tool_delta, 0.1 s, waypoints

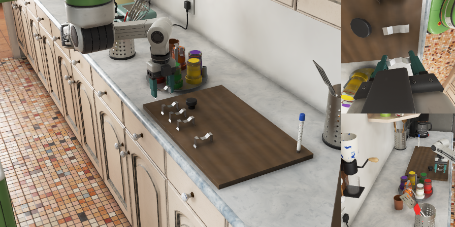R -57 854 1694, 1 100 1, -87 1 -50, 59. Base. Camera 1824, -2 49 87, 100 3 0

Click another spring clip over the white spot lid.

R483490470500501482491 B500500500
